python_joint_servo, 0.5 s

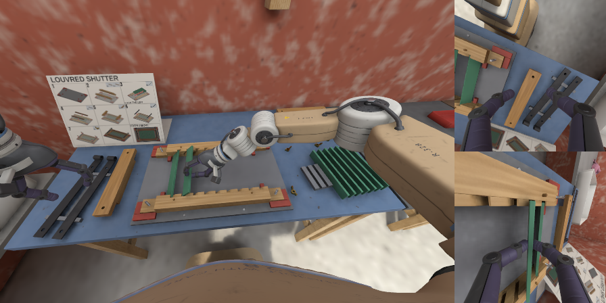R joints 83 11 -104 87 -27 4 75, 398 95 66, 3 74 -67, 0 67 74, 1, tips 0 -9 145, 0 9 146. L joints 143 54 -130 126 -77 25 90, 307 362 188, 0 0 -100, -43 90 0, 53, tips 0 35 146, 0 -35 146. Torso joints 515. Base. Camera 98 -6 531, 64 -7 -76, -10 -99 0
right.servo_j([1.445, 0.200, -1.813, 1.512, -0.475, 0.076, 1.307])
right.gripper.move(0.001)
right.move_thumb(0.000, -0.009, 0.145)
right.move_index(0.000, 0.009, 0.146)
left.servo_j([2.501, 0.945, -2.274, 2.207, -1.345, 0.444, 1.574])
left.gripper.move(0.053)
left.move_thumb(0.000, 0.035, 0.146)
left.move_index(0.000, -0.035, 0.146)
torso.move(0.515)
base.move(0.000, 0.000, 0.000)

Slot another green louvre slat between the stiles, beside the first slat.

right.servo_j([1.393, 0.118, -1.825, 1.405, -0.453, 0.076, 1.276])
right.gripper.move(0.000)
right.move_thumb(0.000, 0.002, 0.140)
right.move_index(0.000, -0.010, 0.137)
left.gripper.move(0.054)
left.move_index(0.000, -0.036, 0.146)
base.move(0.000, 0.000, 0.001)
